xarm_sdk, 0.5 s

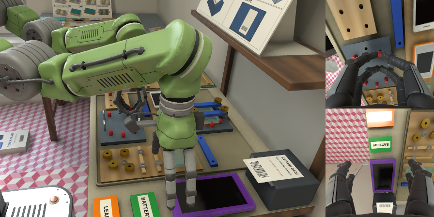R 530 -438 120, 1 0 -100, 0 100 0, 126, tips 18 -74 147, 18 74 147, -18 74 147, -18 -74 147. L 487 -76 48, 0 1 -100, 97 -24 0, 6, tips 18 11 146, 18 -11 145, -18 -5 143, -18 5 143. Base. Camera 409 -824 512, 21 83 -52, 98 -21 5
right.set_servo_cartesian([529.8, -438.5, 119.7, 179.9, 0.4, 180.0])
right.set_gripper_position(850)
right.move_thumb(18.4, -73.8, 146.7)
right.move_index(18.4, 73.7, 146.7)
right.move_middle(-18.4, 73.7, 146.7)
right.move_ring(-18.4, -73.7, 146.7)
left.set_servo_cartesian([486.8, -76.5, 48.2, -179.7, -0.6, 76.4])
left.set_gripper_position(41)
left.move_thumb(17.9, 11.3, 145.7)
left.move_index(18.4, -10.7, 145.1)
left.move_middle(-18.4, -5.5, 143.1)
left.move_ring(-18.4, 5.3, 143.2)
base.move(0.0, 0.0, 0.0)

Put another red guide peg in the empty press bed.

right.set_servo_cartesian([529.8, -437.9, 119.8, 179.9, 0.3, 180.0])
left.set_servo_cartesian([487.4, -78.7, 42.4, -180.2, -0.3, 75.7])
left.set_gripper_position(0)
left.move_thumb(18.0, -3.0, 139.3)
left.move_index(18.4, 10.4, 134.8)
left.move_middle(-18.4, 8.5, 135.3)
left.move_ring(-18.4, -8.7, 135.3)
base.move(-0.1, 0.0, 0.0)
